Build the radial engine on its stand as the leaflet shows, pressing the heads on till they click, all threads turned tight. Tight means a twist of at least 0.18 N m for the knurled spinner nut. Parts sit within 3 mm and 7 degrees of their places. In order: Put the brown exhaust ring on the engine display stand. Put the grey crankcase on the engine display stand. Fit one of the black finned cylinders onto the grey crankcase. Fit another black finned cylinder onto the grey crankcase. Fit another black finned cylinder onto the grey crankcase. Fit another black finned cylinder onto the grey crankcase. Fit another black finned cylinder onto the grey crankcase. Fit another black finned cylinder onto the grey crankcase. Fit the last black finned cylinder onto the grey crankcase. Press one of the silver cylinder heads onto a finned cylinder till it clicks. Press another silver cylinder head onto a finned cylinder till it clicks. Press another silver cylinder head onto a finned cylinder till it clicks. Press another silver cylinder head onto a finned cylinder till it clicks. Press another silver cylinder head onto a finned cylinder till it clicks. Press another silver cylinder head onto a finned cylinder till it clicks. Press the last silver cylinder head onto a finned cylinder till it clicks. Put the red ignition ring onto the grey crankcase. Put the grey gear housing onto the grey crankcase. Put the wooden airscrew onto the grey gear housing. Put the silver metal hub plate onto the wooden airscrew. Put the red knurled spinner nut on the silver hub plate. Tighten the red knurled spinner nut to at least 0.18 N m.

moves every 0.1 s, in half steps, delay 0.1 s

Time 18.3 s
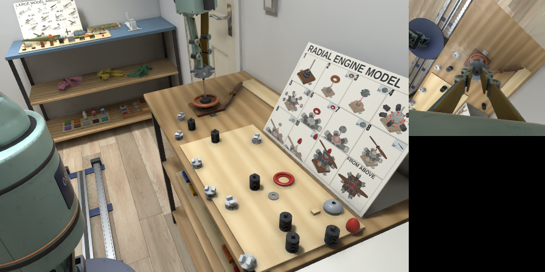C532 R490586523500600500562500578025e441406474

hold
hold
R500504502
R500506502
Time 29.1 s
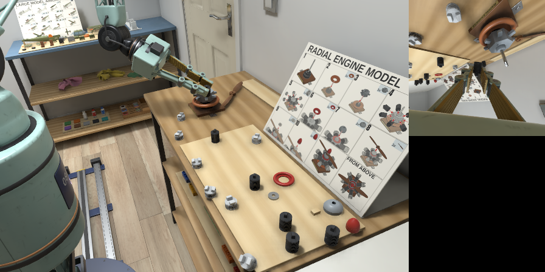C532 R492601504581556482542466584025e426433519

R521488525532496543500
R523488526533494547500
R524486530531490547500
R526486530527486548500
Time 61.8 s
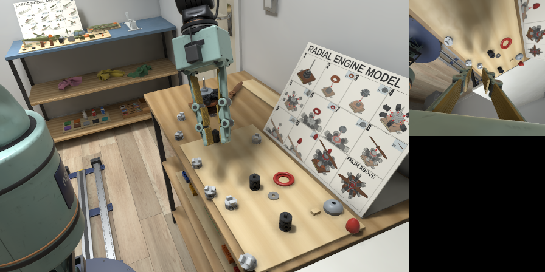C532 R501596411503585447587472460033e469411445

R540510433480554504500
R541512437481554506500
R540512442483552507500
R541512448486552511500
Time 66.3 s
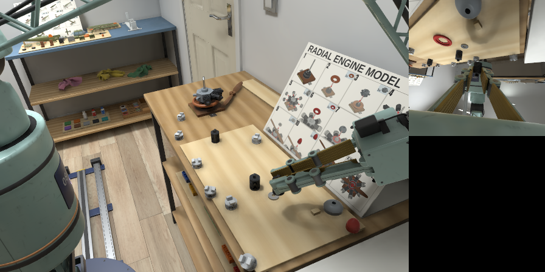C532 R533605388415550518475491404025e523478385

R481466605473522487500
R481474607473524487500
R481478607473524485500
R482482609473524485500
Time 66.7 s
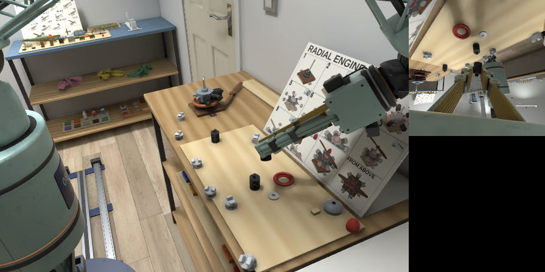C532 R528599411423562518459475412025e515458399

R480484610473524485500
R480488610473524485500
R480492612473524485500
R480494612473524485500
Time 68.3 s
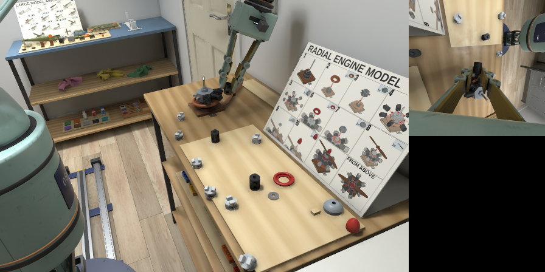C532 R510599503461591486409460492025e478433473

R479518606473522485500
R477522606473522485500
R477524606475522484500
R477528606477520486500
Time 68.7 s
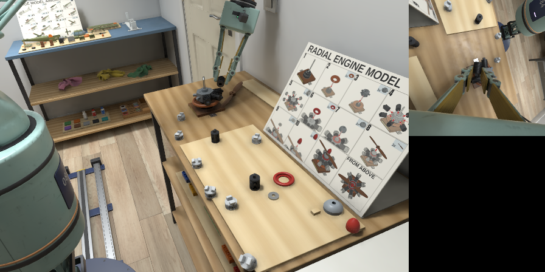C532 R506603526468590472405471514025e471443494

R474530602480518490500
R476538598484514493500
R475548586491508494500
R477550549497504496500
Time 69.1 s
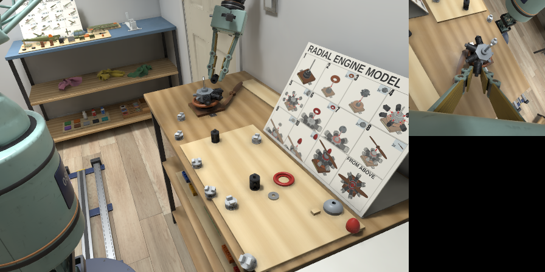C532 R501611547470588462406480527025e467459512

R482546512500502498500
R493530495
hold
hold
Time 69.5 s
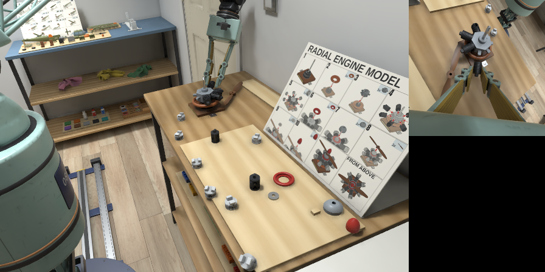C532 R498617549471588462406481528025e467463516

hold
R496500489
R494498479
R493498473502500500500
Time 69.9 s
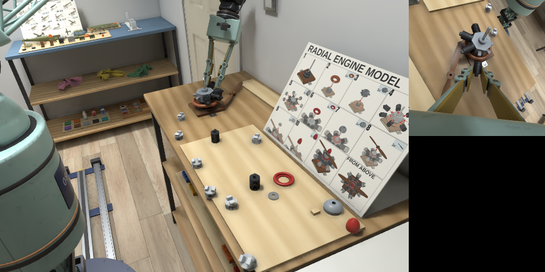C532 R498617547471588462406481528025e467462515

R494500477
R492500481
R496500489
R499500492
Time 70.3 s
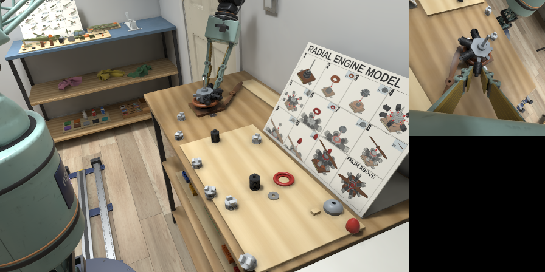C532 R496617542471588463406481528025e466458512

R499500492
hold
hold
hold
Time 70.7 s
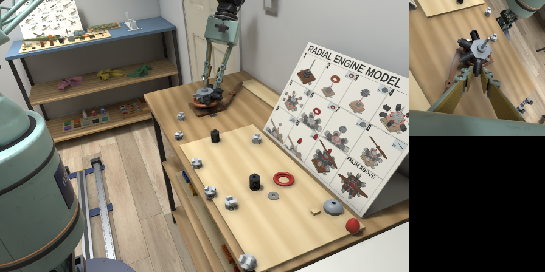C532 R496617541471588463406481528025e467457512

R499500496
R498500490
R496500489
R496500491
R499500492
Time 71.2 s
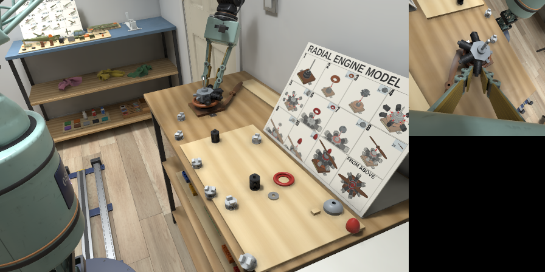C532 R495617540471588463406481528025e466456511

R499500492
R499500494
hold
hold
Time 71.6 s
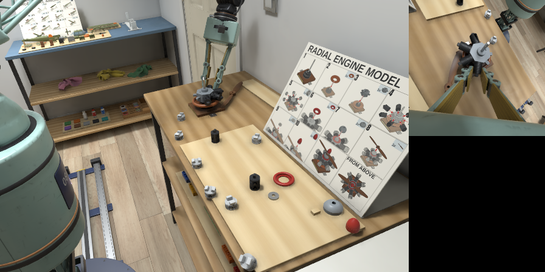C532 R495617538471588463406481528025e466455510

R500502498500500500508
hold
hold
hold
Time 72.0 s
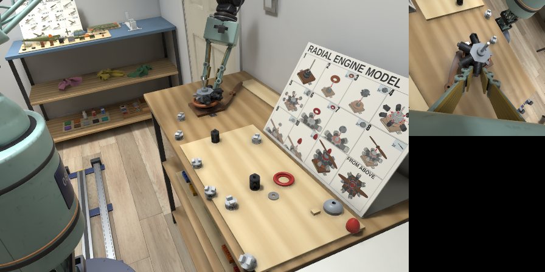C532 R495617538471588463406481528034e467455510

hold
hold
R503486504
R508462511
R515438505502498502500
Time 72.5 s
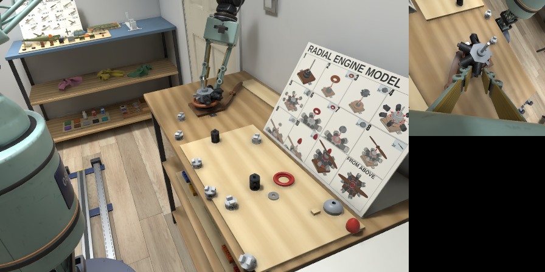C532 R496615539471588463406481528034e466454510

R522420486505496503500
R526418454511492504500
R527428428518486507500
R525444408524480510500
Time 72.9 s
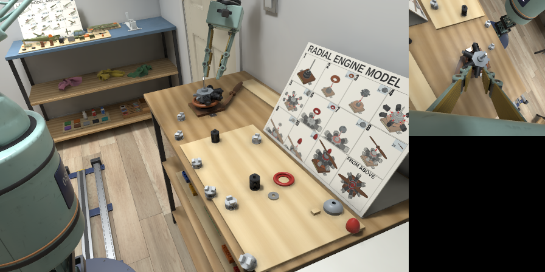C532 R500599533471590467405477522034e465440497

R528458399529476513500
R528468397531474513500
R529476395531474513500
R529482393531474513500
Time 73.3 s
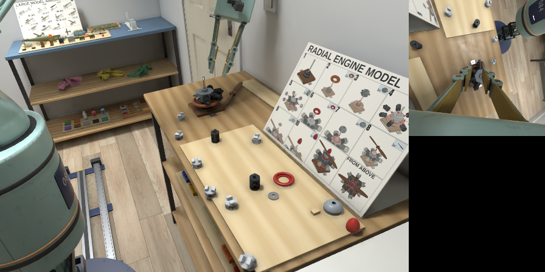C532 R506591512468593483405468499034e469425475

R531486393531472513500
R529492393529472513500
R529496393529472513500
R528500391531472513500
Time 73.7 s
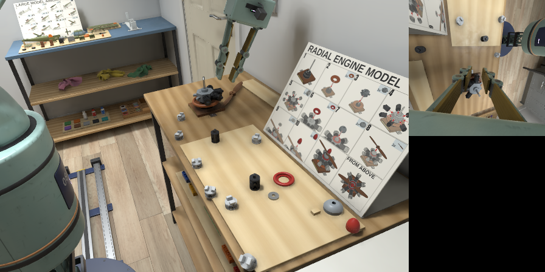C532 R511589492463593496410463475034e474421459

R526500391531474513500
R526504391531474513500
R527510393528472511500
R526512391528472511500
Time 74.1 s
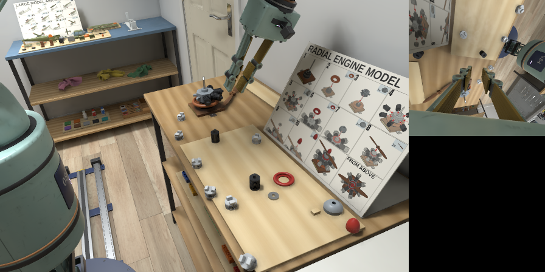C532 R518589466453588512423466447034e487424434

R525514394531472513500
R524518392531472513500
R525522394529472513500
R525524394529472513500
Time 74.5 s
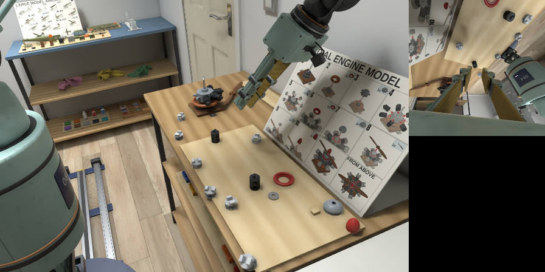C532 R523592443443579522438476426034e499435415

R525528394531472513500
R523534394530472511500
R519538397528474511500
R518546401522476510500
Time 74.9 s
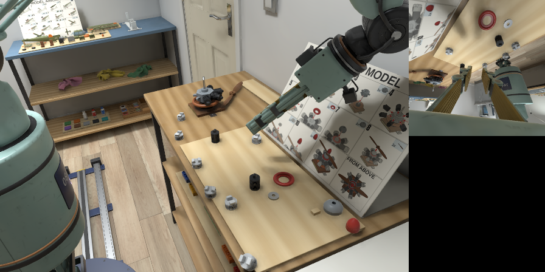C532 R528598421433569527455492411034e511452398

R513554408516482507500
R501558431509488504500
R487560464502492502500
R486546490
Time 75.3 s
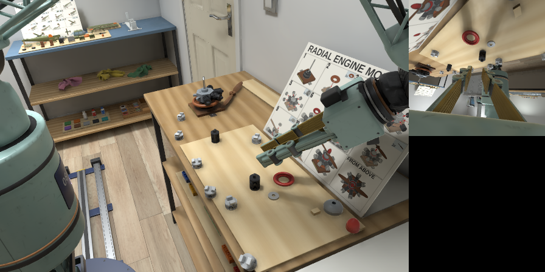C532 R530609403426561529465501407034e518467387

R490522502
R498504500498498498500
hold
hold
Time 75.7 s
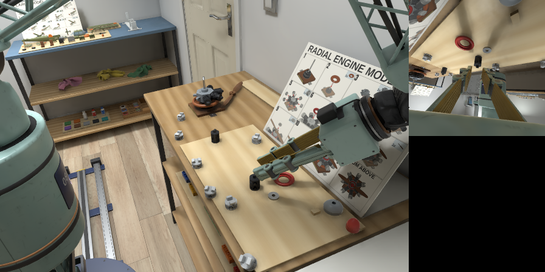C532 R528613403426561527466501406034e519468388

R493514503
R485528507500498500500
R481536508
R479532508
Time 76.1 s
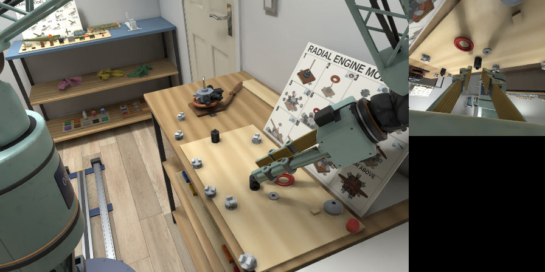C532 R526617404426561526467501406034e520471389

R483526505
R489518504
R494508501
R498502500
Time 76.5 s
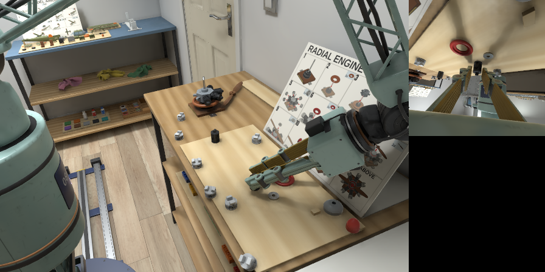C532 R523622405425561526467500406034e521472389

hold
hold
R500500500500498500491
hold
hold
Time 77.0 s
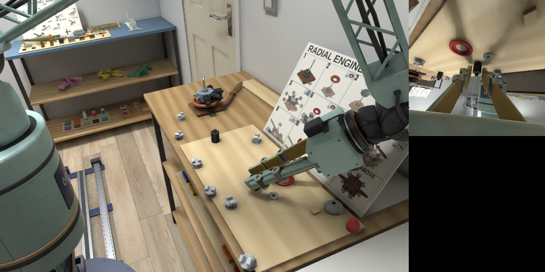C532 R523622405425561526468501405033e521472390

hold
R500500500500500500497
hold
R500500500500500500496
